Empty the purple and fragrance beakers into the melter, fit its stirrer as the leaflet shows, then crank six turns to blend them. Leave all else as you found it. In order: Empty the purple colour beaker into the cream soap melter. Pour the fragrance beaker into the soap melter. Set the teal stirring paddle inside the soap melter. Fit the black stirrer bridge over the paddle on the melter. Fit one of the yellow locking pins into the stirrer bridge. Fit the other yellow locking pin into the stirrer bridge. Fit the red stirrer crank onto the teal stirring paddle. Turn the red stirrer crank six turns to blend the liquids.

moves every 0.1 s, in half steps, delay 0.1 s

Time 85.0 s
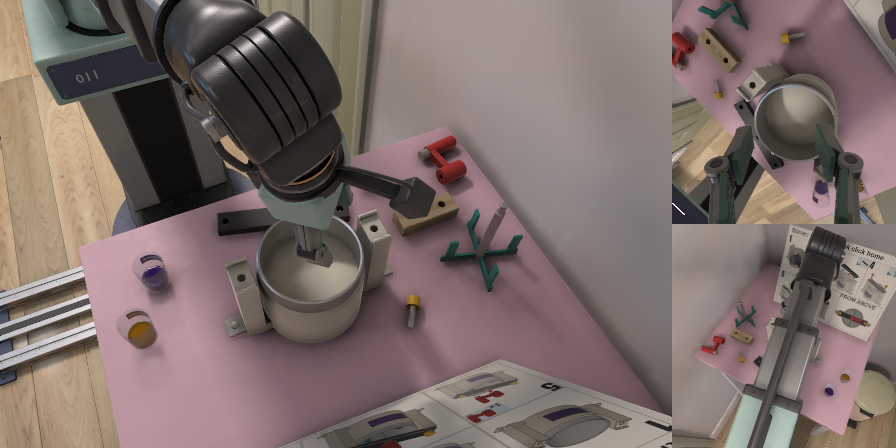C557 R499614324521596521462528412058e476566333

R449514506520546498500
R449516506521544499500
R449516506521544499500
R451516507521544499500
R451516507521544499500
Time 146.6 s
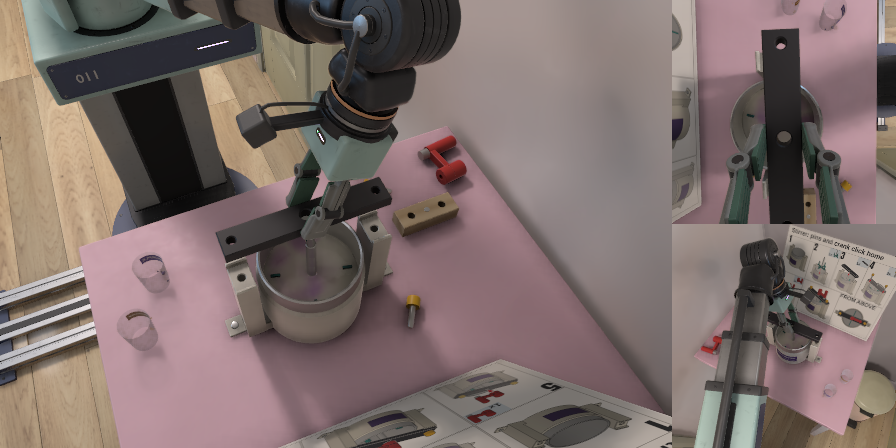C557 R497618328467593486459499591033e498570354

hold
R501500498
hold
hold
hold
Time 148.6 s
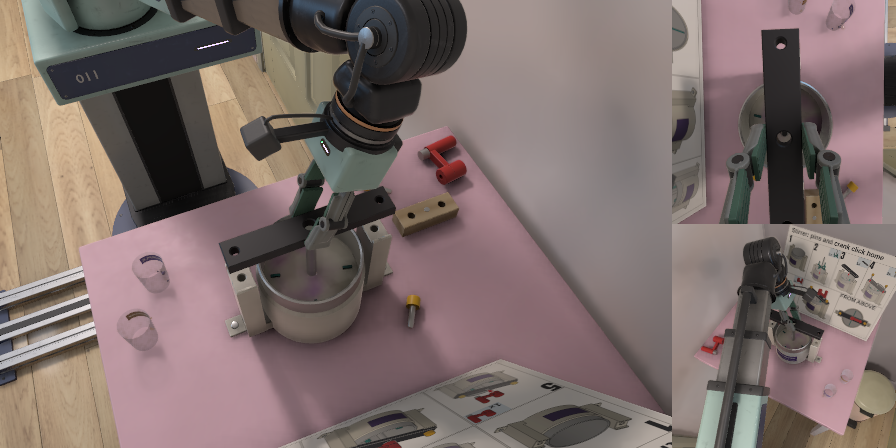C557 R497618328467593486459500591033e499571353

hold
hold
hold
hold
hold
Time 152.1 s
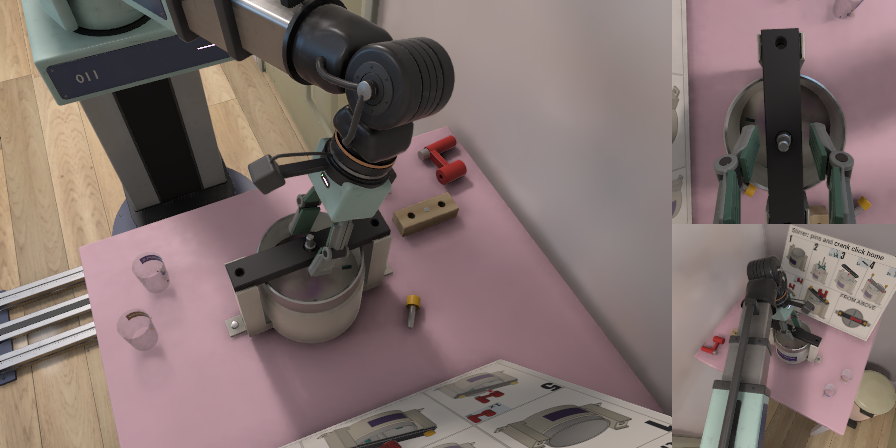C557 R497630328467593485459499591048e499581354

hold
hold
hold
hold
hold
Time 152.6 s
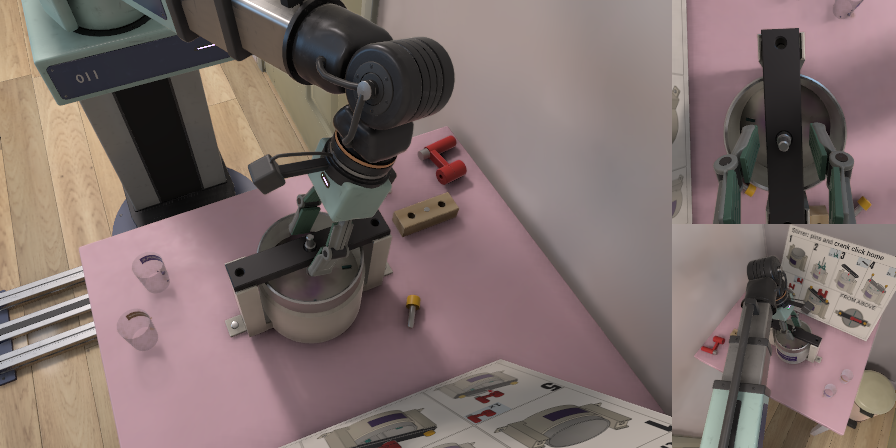C557 R497630328467593485459500591048e499581354

hold
hold
hold
hold
hold
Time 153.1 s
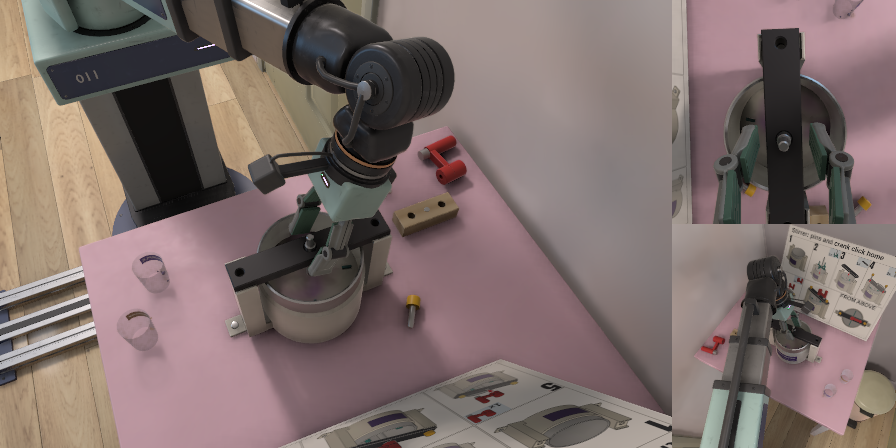C557 R497630328467593485459500591048e499581354

hold
hold
hold
hold
hold
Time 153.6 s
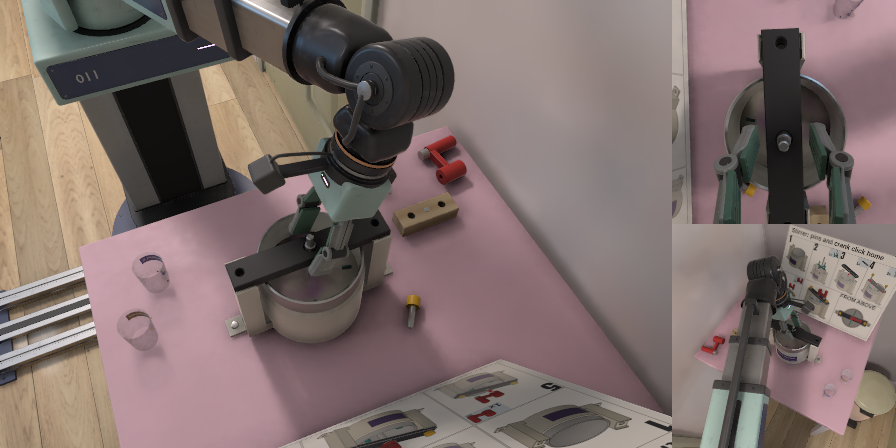C557 R497630328467593485459500591048e499581354

hold
hold
hold
hold
hold
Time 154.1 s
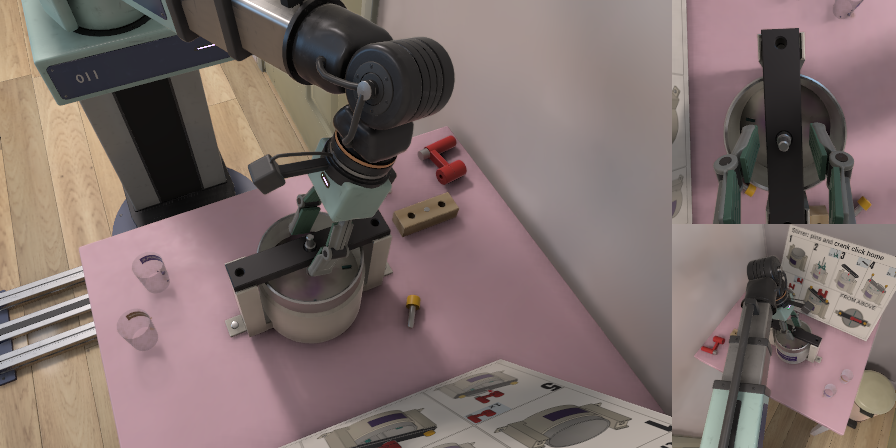C557 R497630328467593485459500591048e499581354

hold
hold
hold
hold
hold
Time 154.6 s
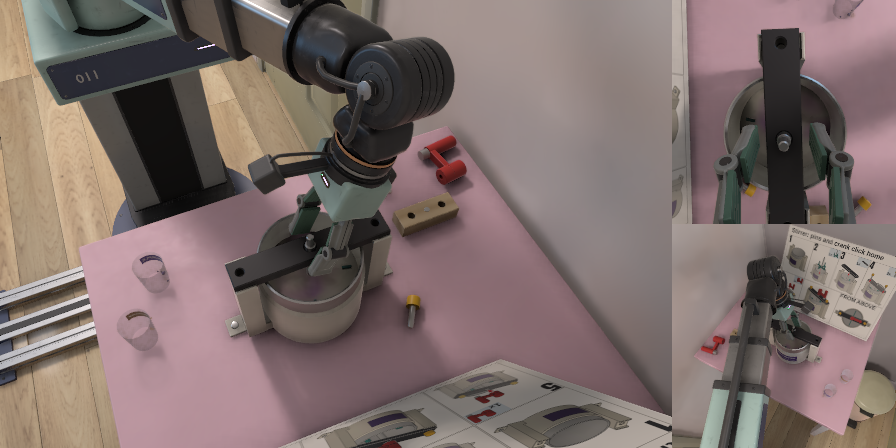C557 R497630328467593485459500591048e499581354

hold
hold
hold
hold
hold
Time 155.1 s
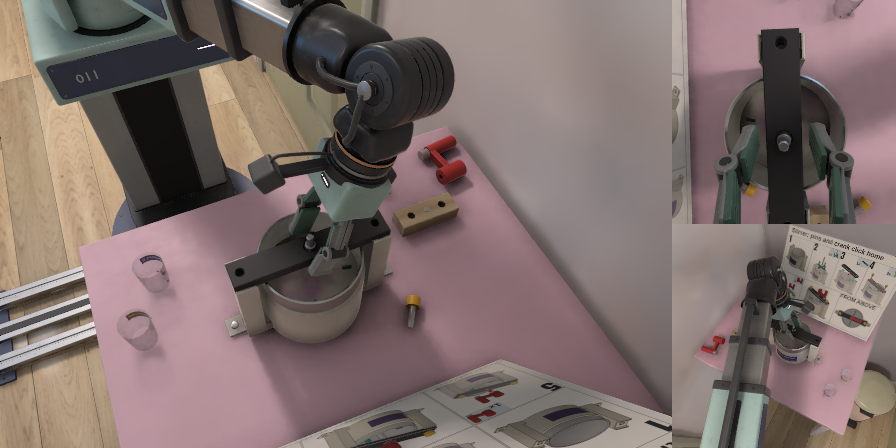C557 R497630328467593485459500591048e499581354

hold
hold
hold
hold
hold
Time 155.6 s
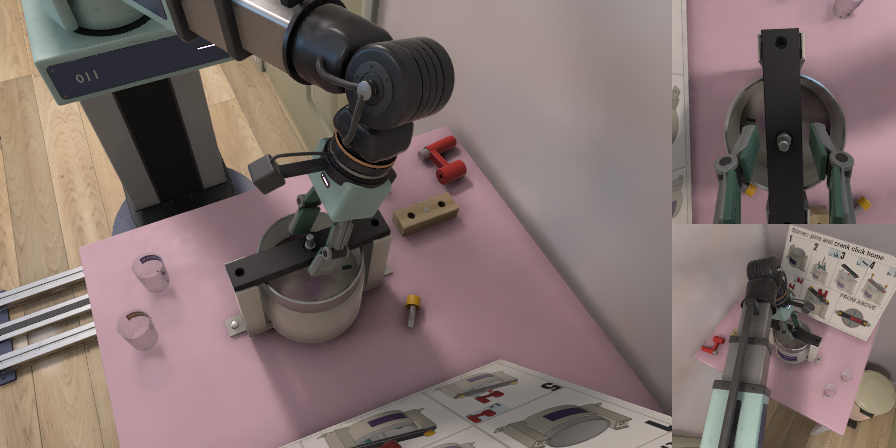C557 R497630328467593485459500591048e499581354

hold
hold
hold
hold
hold
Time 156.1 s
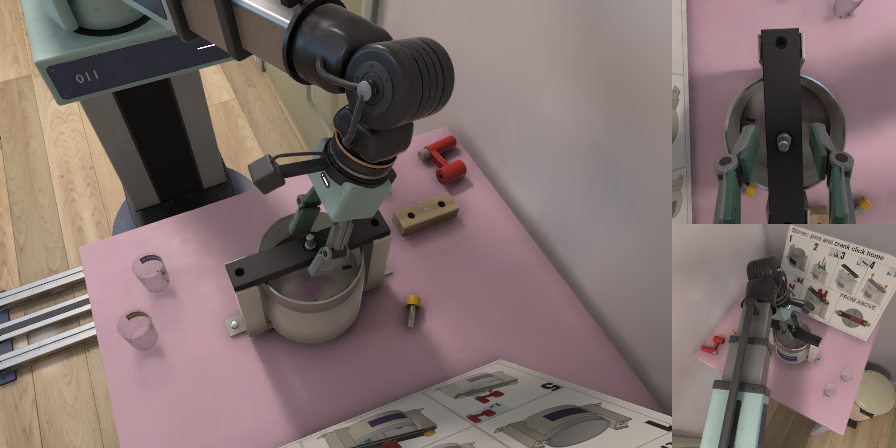C557 R497630328467593485459500591048e499581354

hold
hold
hold
hold
hold
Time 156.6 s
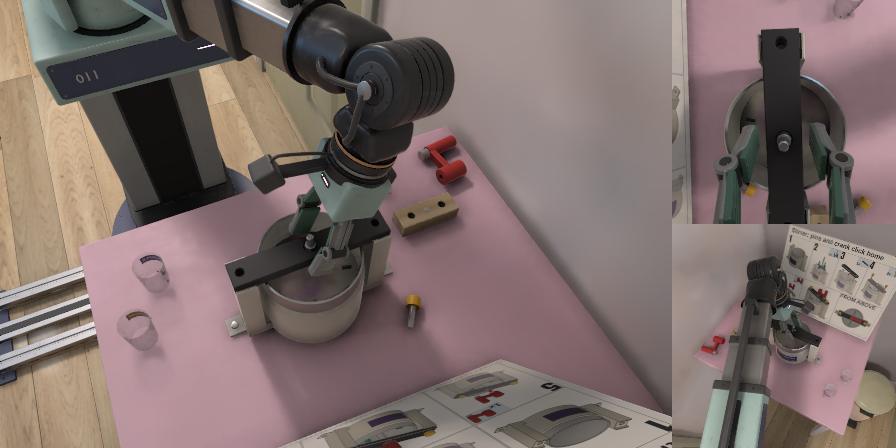C557 R497630328467593485459500591048e499581354

hold
hold
hold
hold
hold
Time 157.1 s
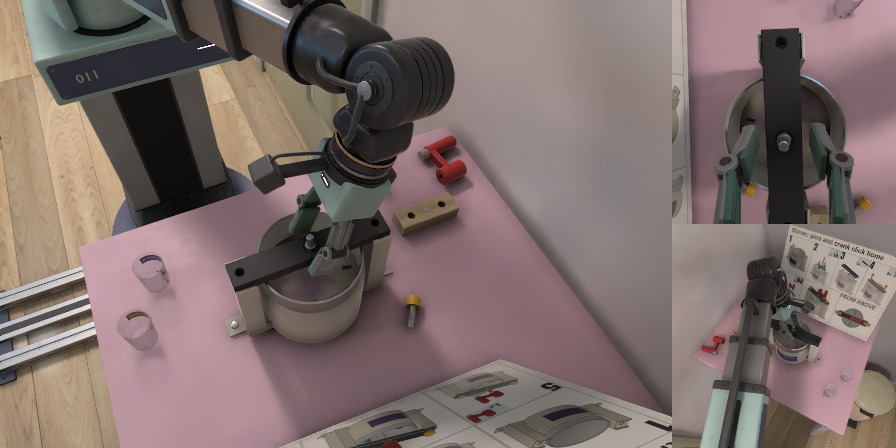C557 R497630328467593485459500591048e499581354

R506476502
R512452507500502500484
R520436520499508494500
R526440538497516490500
R532468563497526485500
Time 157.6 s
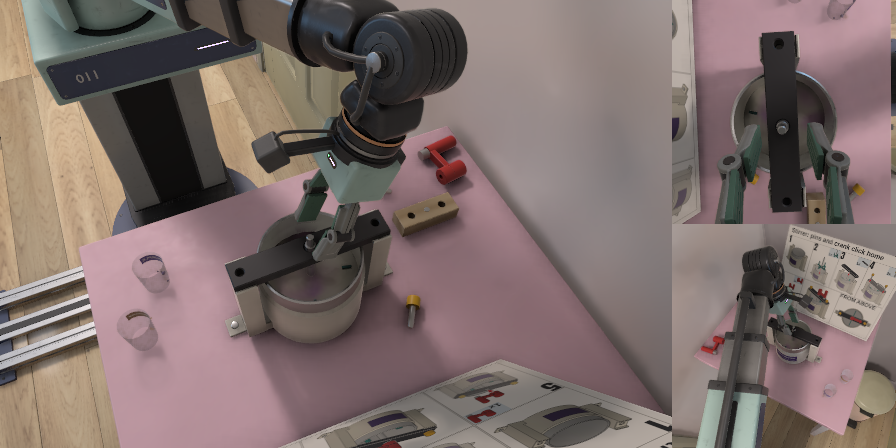C557 R500620332469594486464502593032e500573356

R536500584498532480500
R536528597499538479500
R536544602500540477500
R535554601500542477500
R533560600500542477500
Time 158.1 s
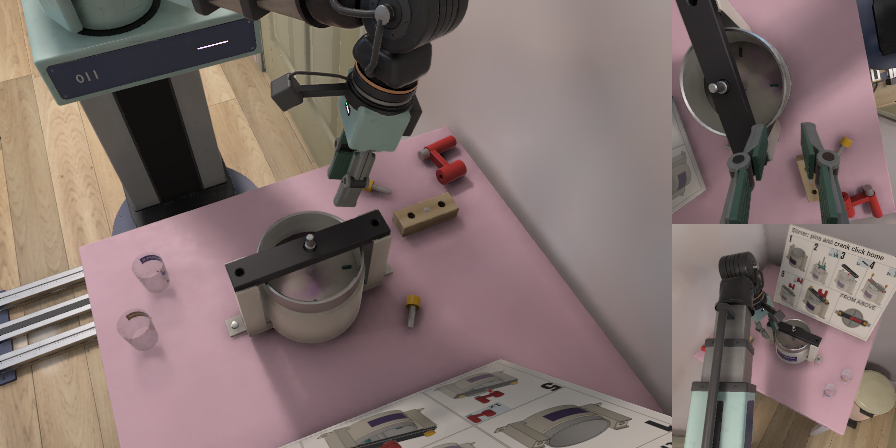C557 R507626350479597491488506599032e500576370

R531564596502542478500
R529568592505542478500
R529576586505542478500
R525580578506542479500
R519578563506538482500
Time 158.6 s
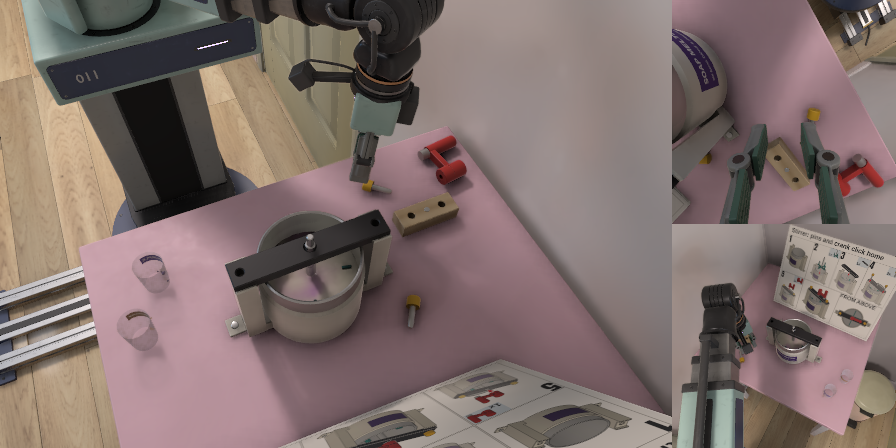C557 R514641369493600497520504598032e497587384

R514572544505532484500
R509548525503520490500
R504526511502510494500
hold
hold
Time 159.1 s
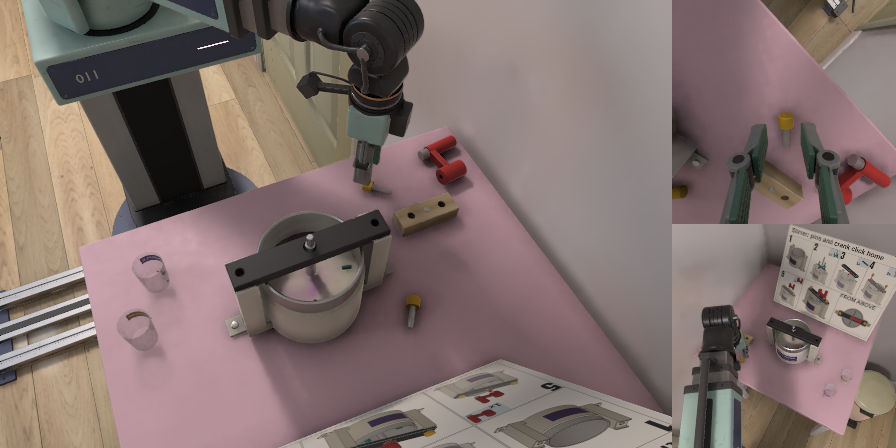C557 R516651375500600500534500594032e495595388

hold
hold
hold
hold
hold
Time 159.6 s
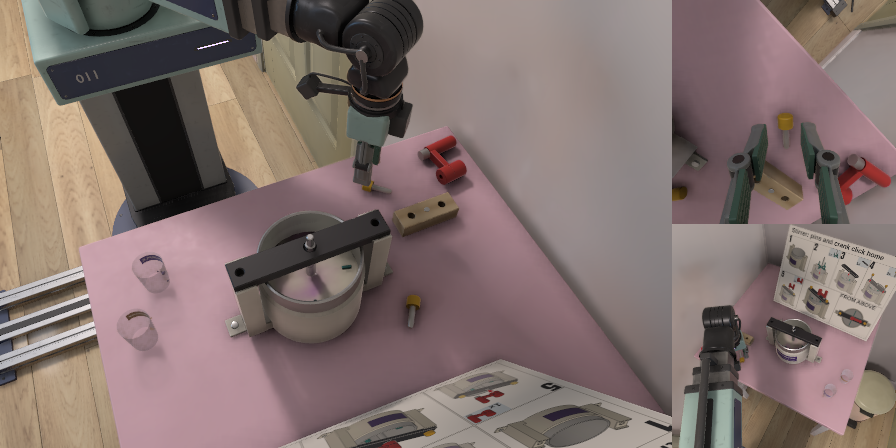C557 R516651375500600500534500594032e495595388

hold
hold
hold
hold
hold
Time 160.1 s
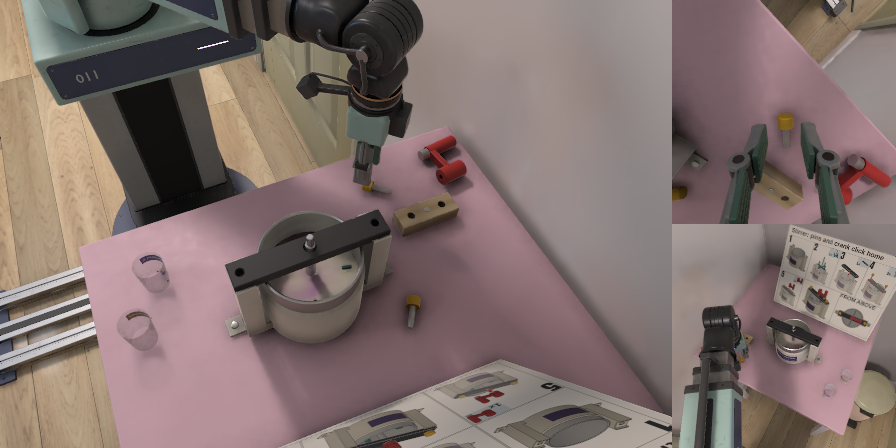C557 R516651375500600500534500594032e495595388

hold
R499518502
R499536502
R499552502
R499554502
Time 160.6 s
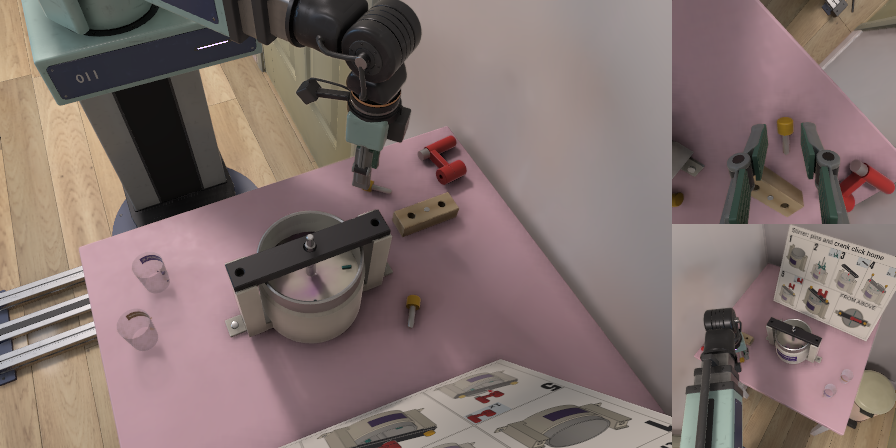C557 R516655375500600500534500594032e495599388

R499542502
R500526500
hold
R500504500
hold
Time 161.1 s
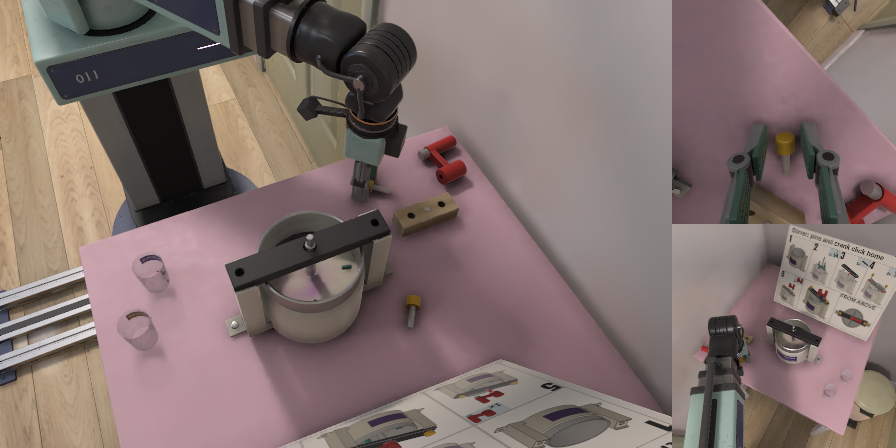C557 R516661375500600500534500594032e495603388

R500500500500500500468
hold
hold
hold
hold
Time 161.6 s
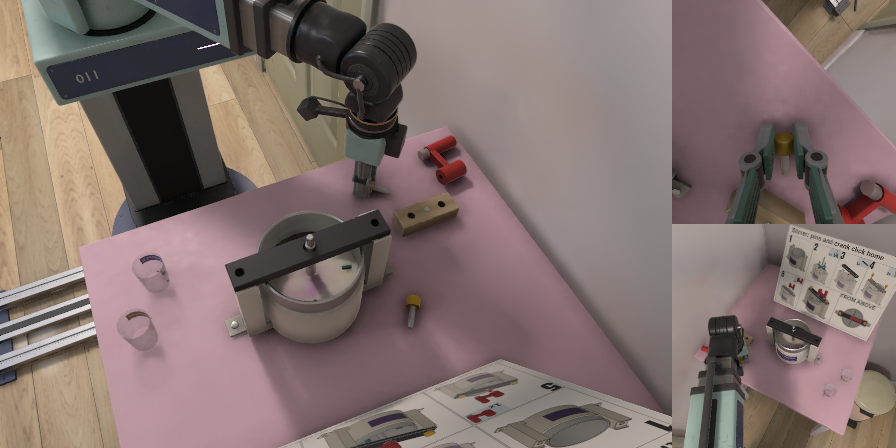C557 R516661375500600500534500594017e495603388

hold
hold
hold
hold
hold
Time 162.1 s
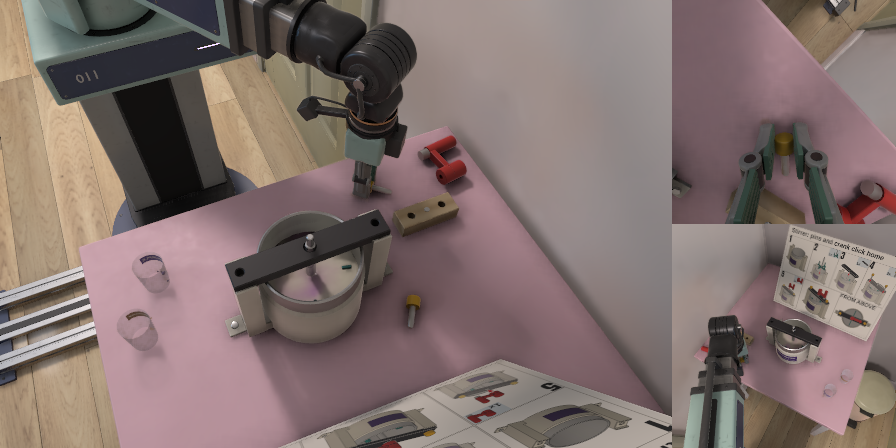C557 R516661375500600500534500594017e495603388

R500480500
R500460500497498500500
R501450498490490503500
R500452497481478505500
R499458492474470507500
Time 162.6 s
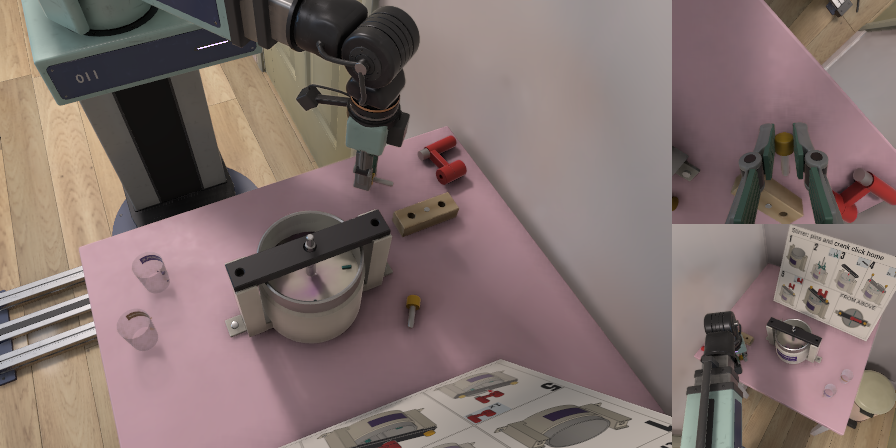C557 R516653374498600493527507596017e495598390

R499462489470466509500
R500464484469464511500
R501464483467464512500
R500464480469466514500
R500464480469466516500
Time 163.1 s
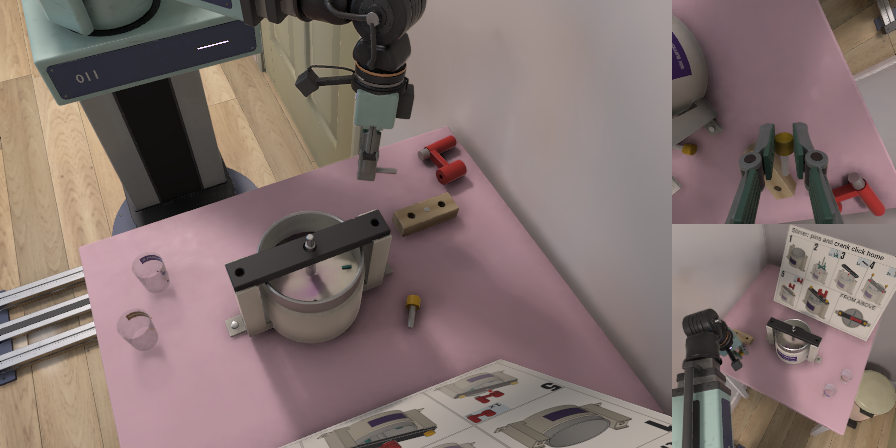C557 R515646371495596473503527596017e496593398

R500464477469466516500
R501464476470466519500
R500466474470468519500
R501466476470468522500
R501466476470470525500
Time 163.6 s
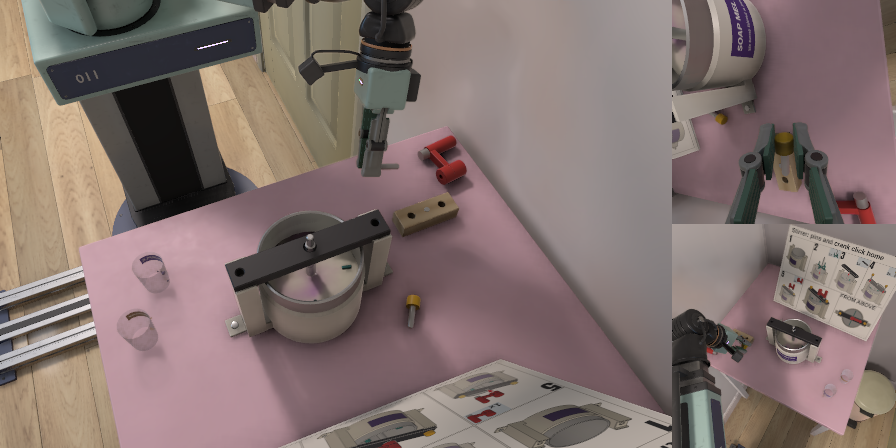C557 R516638366491586449473547584017e497592404

R501466473470472525500
R501468473472472526500
R499468472471472528500
R499468472472474529500
R502468471471474531500
